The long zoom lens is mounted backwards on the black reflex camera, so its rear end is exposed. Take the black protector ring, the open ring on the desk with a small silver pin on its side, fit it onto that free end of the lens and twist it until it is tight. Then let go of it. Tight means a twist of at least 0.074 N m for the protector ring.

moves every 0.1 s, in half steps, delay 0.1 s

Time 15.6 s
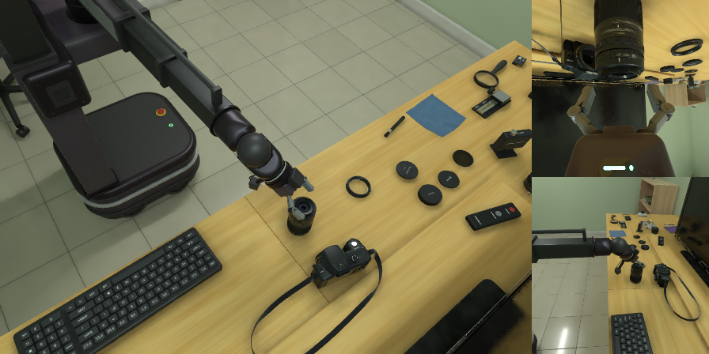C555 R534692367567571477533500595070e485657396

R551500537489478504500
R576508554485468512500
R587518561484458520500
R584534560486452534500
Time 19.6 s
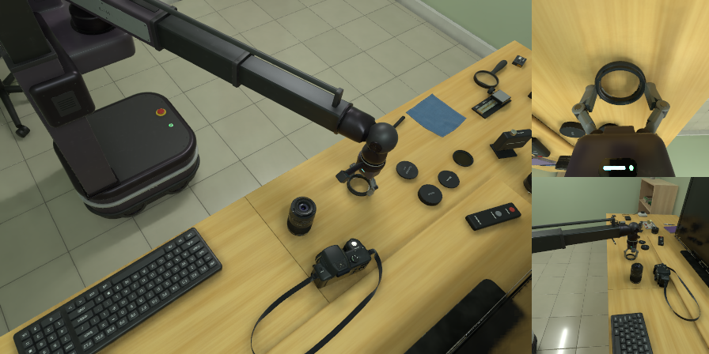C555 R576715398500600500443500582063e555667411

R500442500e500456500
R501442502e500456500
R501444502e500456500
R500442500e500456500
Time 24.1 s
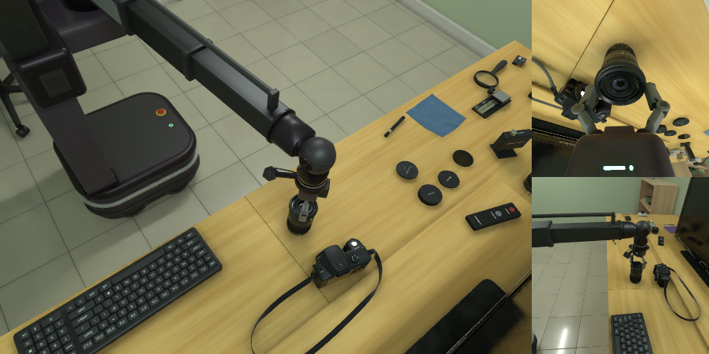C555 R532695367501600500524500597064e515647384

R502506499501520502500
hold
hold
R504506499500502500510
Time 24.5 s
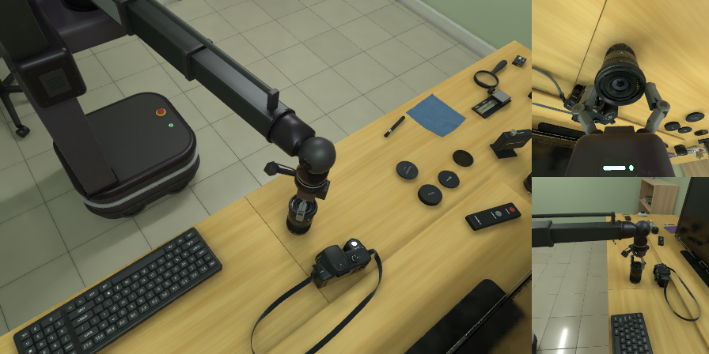C555 R532695367500600500532500595064e515647384

hold
hold
hold
hold
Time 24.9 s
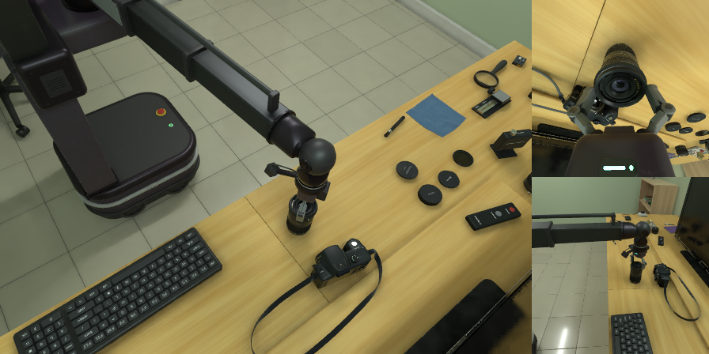C555 R533696367500600500532500595070e515647384

hold
hold
hold
hold
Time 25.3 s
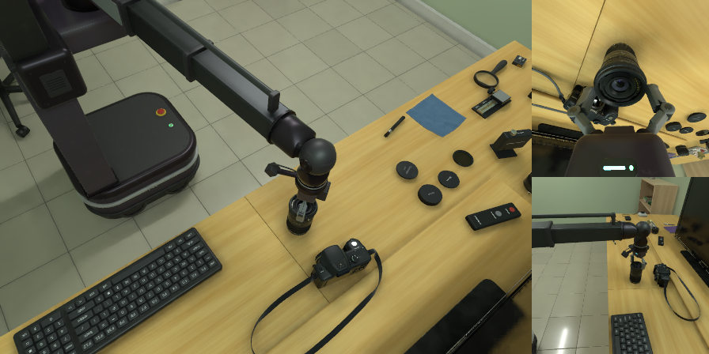C555 R533696367500600500532500595070e515647384

hold
hold
hold
R494500502498498488500
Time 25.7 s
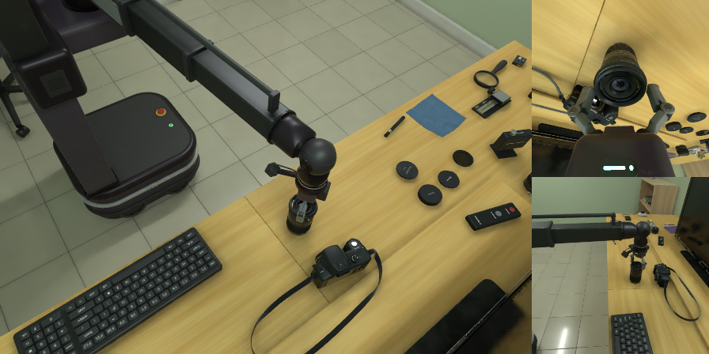C555 R533696367500600500532500595070e515647384

R489498504495496474500
R481490506491496463500
R480484509489496457500
R478476510486496454500
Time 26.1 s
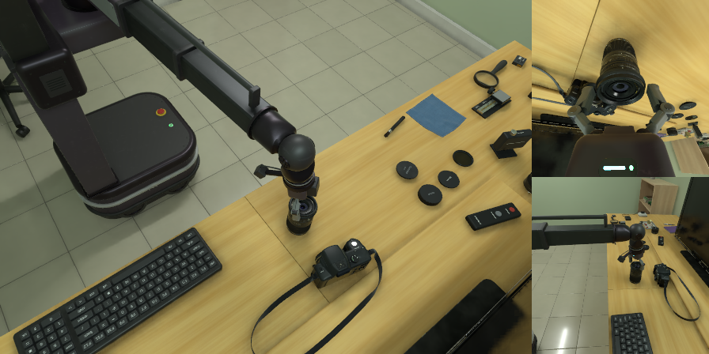C555 R530695368521598496530497595070e505647387

R477470508484498453500
R477462508484502453500
R477458508483506455500
R481458506483508462500
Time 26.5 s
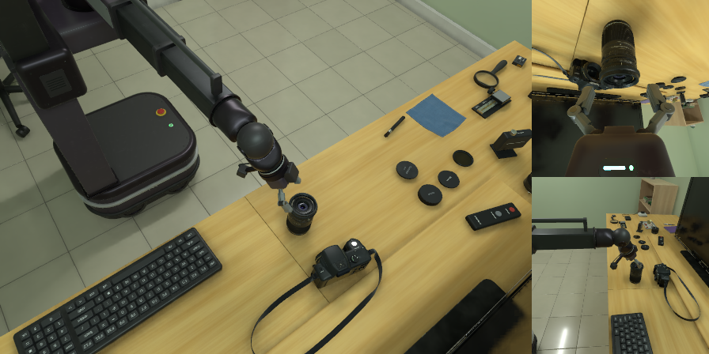C555 R525688370553583486529498596070e485647394

R485464505485508469500
R490478501492504482500
hold
hold
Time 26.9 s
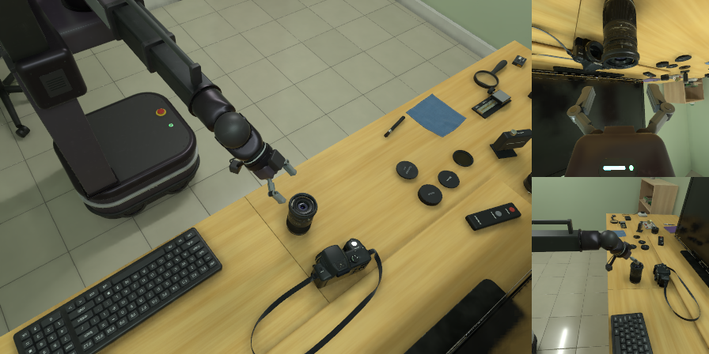C555 R522682371567571477533500594070e474647401

hold
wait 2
R503500501
hold
R501500502
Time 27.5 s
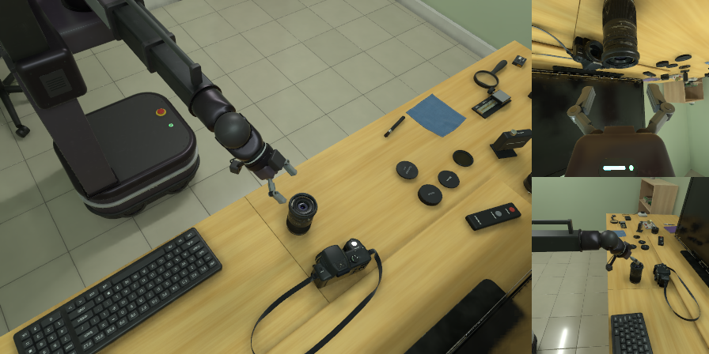C555 R522682371567571477533500595070e474647401

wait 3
R502504499
R500516500e500516500
R500532500e500532500
R500546500e502542499
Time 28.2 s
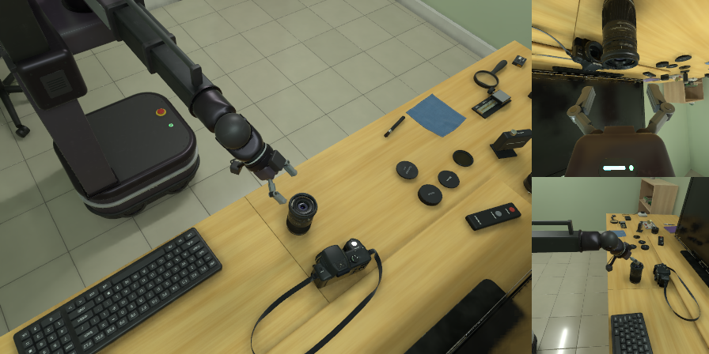C555 R522683371567571477533500595070e474649401

R500554500e506544498
R501556502e504544499
R501554502e504544499
R500552500e501544497
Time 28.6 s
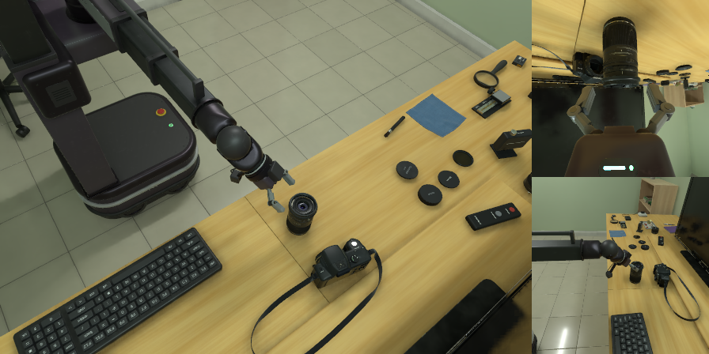C555 R522693371566572477533500595070e475658401

R500552500e501544497
R500546500e499544498
R500534500e496540501
R500516500
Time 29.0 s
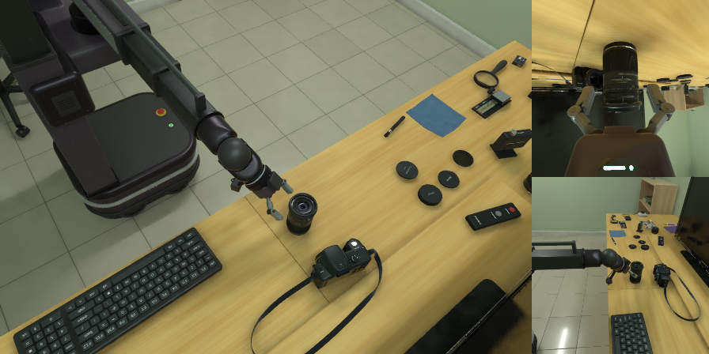C555 R522703371566572477533500595070e475668401

hold
hold
R515500495
R528502490
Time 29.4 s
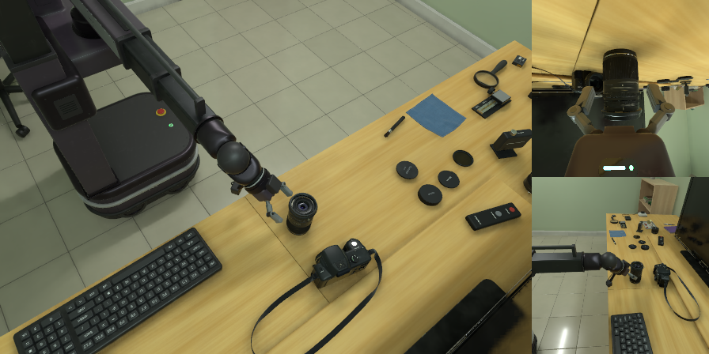C555 R522705371567571477533500594070e474671401

R538502487
R538500487
R530498488
R521498493
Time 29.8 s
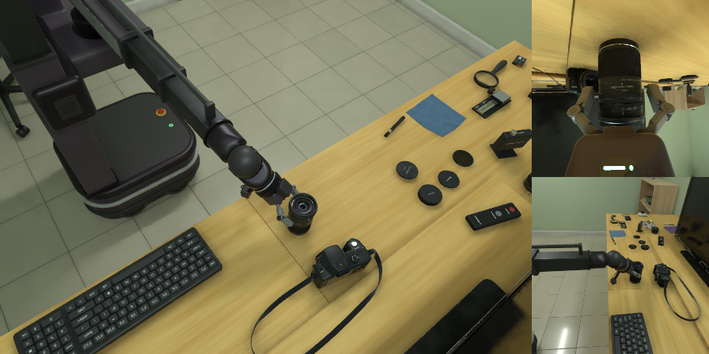C555 R530706368567571477533500595070e481671398

R511498496
hold
hold
hold
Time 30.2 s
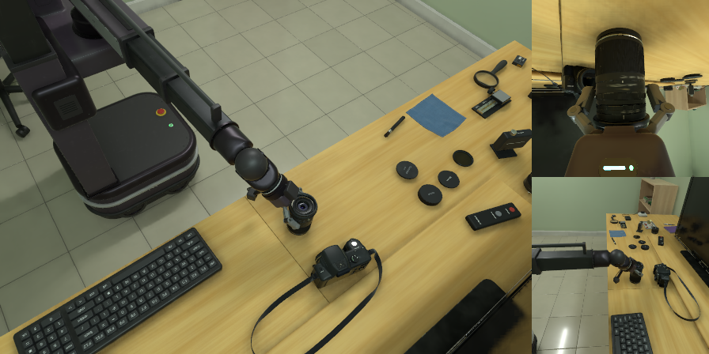C555 R533706367567571477533500595070e484671397

R501500502500500500460
R501500502500500500460
R500500500500500500460
R500500500500500500460
R500500500500500500490
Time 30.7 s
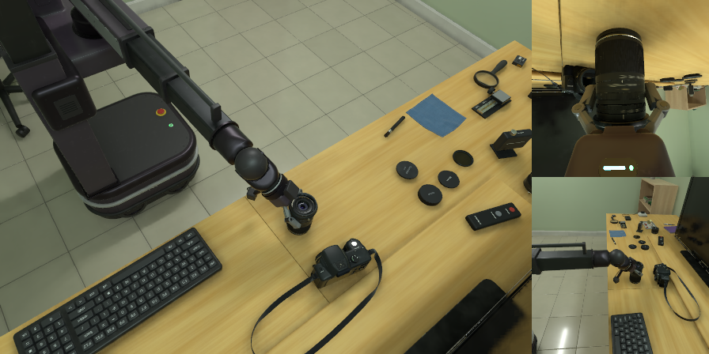C555 R533706367567571477533500595063e484671397

R502500499500500500490
R502500499500500500490
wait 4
R500492500496498495500
R500484500490496491500
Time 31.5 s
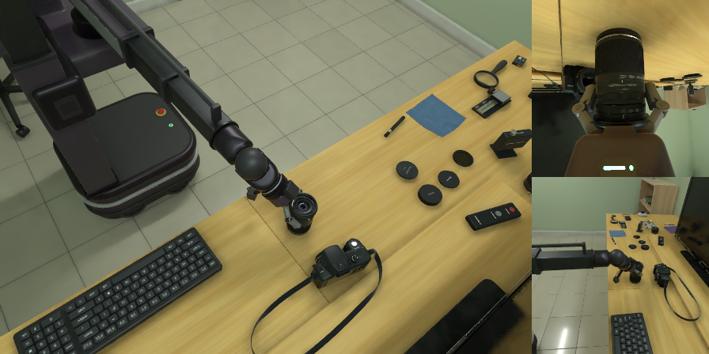C555 R533705367567570476533501595063e484671397

R500482500481490494500
R500486500471482502500
R500494500458472514500
R498500501448466526500
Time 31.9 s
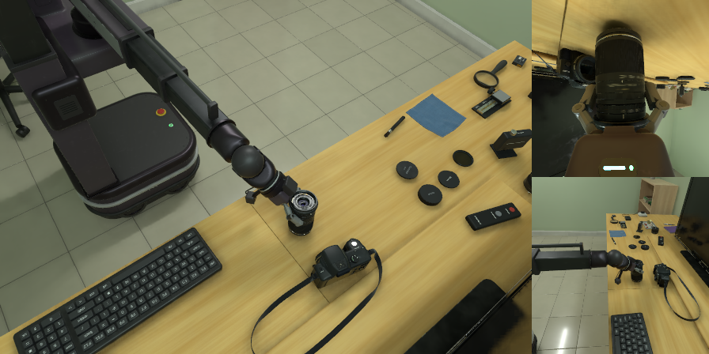C555 R533703367571564472522517596063e482671399

R499504503443462532500
R501506502442460535500
R500506500443458537500
R500504500443458538500
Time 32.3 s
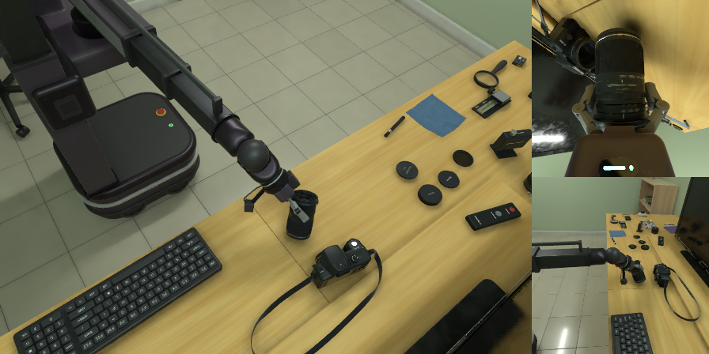C555 R533704367564567464486557581063e484671403

R500506500447458542500
R500508500450456545500
R501508497452456546500
R502508495456456549500
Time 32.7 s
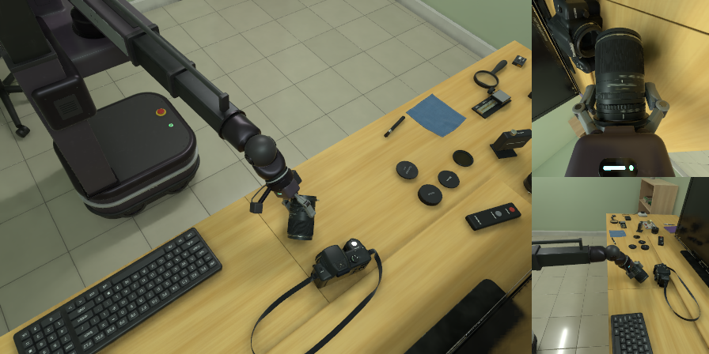C555 R533705367556570456444571542063e488671406

R506510492458454550500
R509508489461452552500
R510506486462452549500
R510502486464452548500
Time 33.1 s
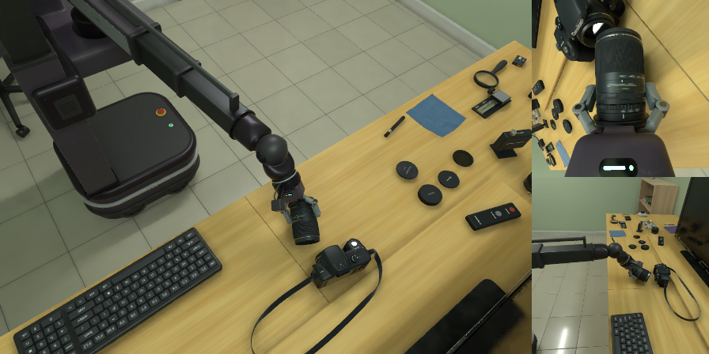C555 R534707365545574451413550496063e494671406

R511498483461452547500
R512494481462452545500
R510494486471462538500
R508496491479474526500
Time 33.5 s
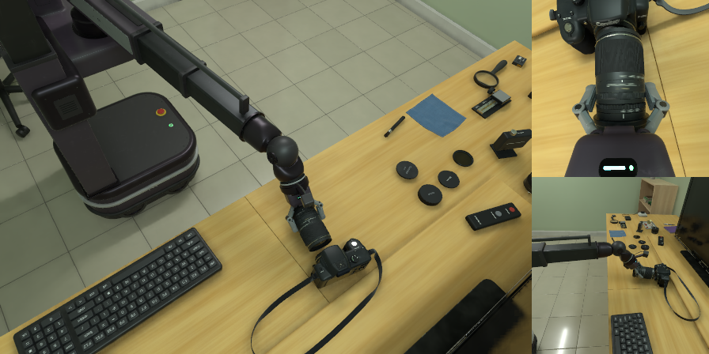C555 R537707361538574445412512455063e500671405

R505496496487486513500
hold
hold
hold
hold
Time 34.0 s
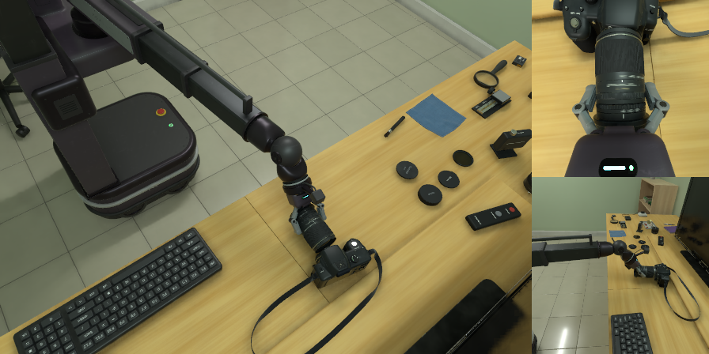C555 R538707360537573442415500447063e502671405

R498500501500500500500
R498510501e500512500
R500524500e500526500
R500534500e500536500
R500528500e500530500
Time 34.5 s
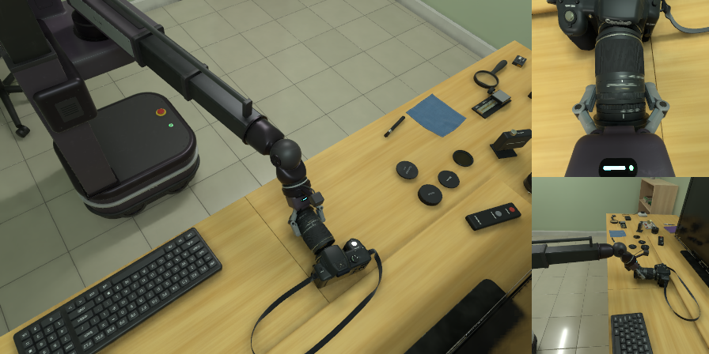C555 R538710360537573442416500447063e502673405

R501514502e500516500
hold
hold
hold
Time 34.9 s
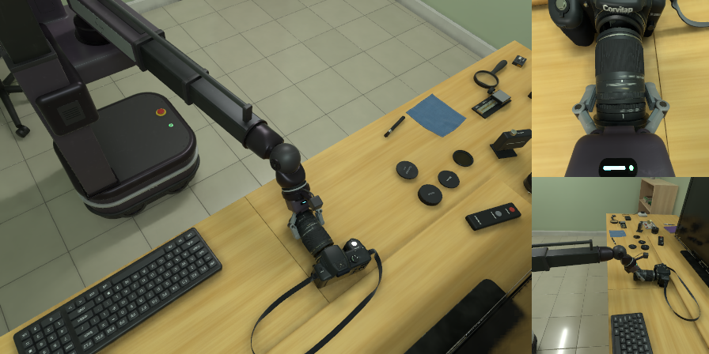C555 R538713360537573442416500447063e502677405

hold
R500500500500500500510
hold
hold
hold
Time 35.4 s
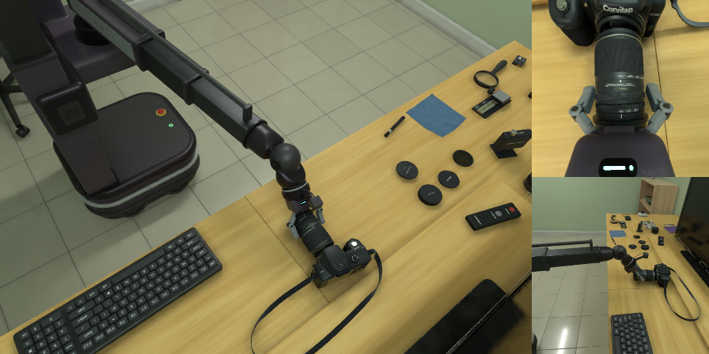C555 R538713360537573442416500447070e502677405

hold
hold
R500498500
R500488500e500488500
R500472500e500472500
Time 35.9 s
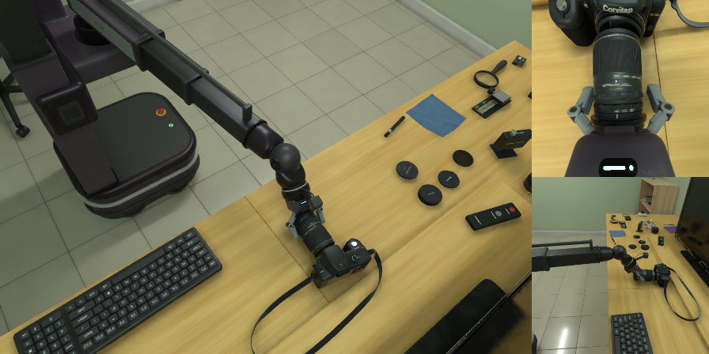C555 R538713360537573442416500447070e502677405

R500458500e500460500
R500448500e497456503
R500442500e498456505
R501444502e498456505
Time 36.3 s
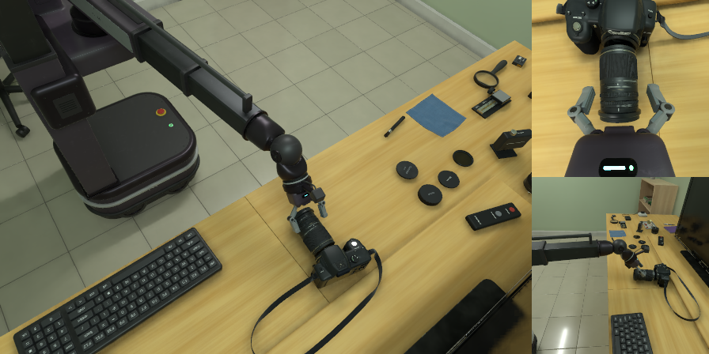C555 R538704360537572442415500447070e502670405

R501448502e499456503
R500448500e500456500
R500448500e500456500
R500448500e500456500
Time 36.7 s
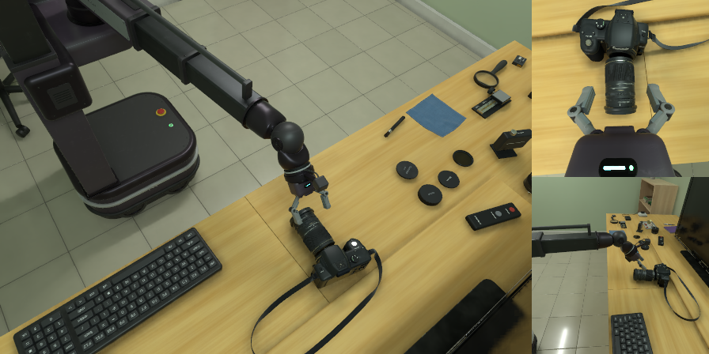C555 R538693360537572441415500447070e501659405

R500450500e500456500
R500456500e501456497
R500468500e502464495
hold
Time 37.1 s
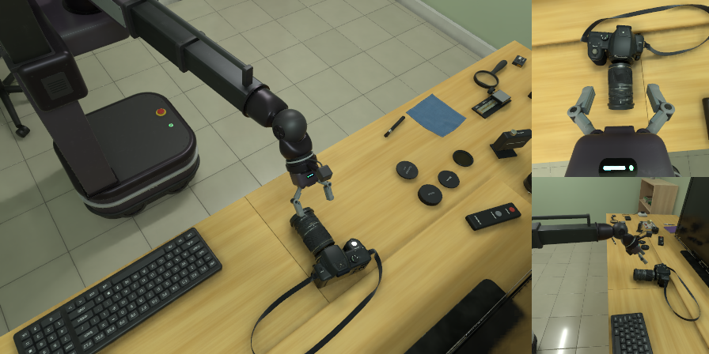C555 R538684360537573442416500446070e501650405

hold
hold
hold
hold
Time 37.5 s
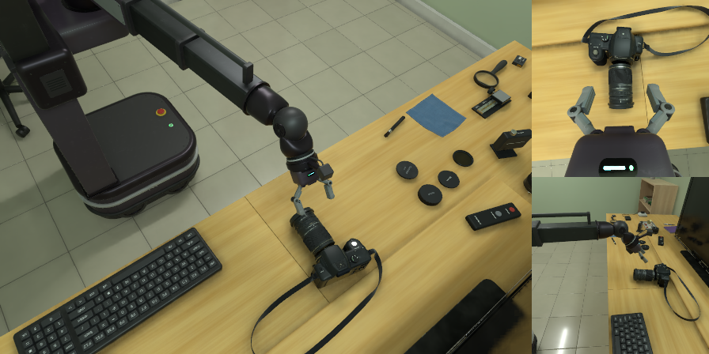C555 R537683360537573442416500447070e502647405

hold
hold
hold
hold
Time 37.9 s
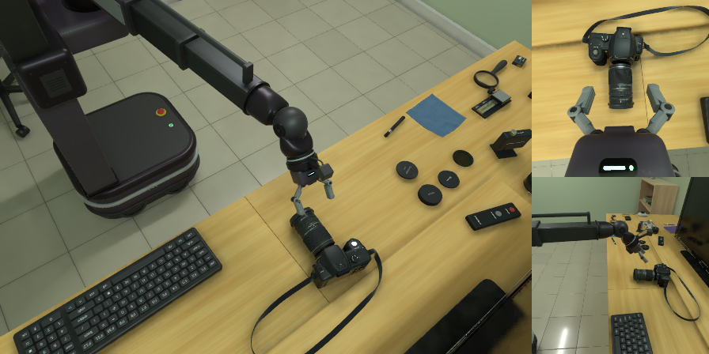C555 R537683360537573442416500447070e502648405

hold
hold
hold
hold
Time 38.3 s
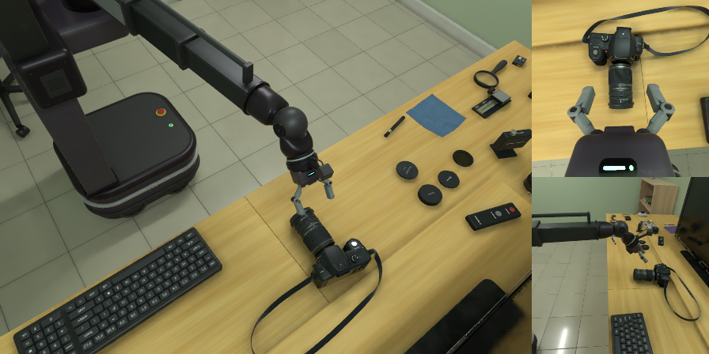C555 R537683360537573442416500447070e502647405

done
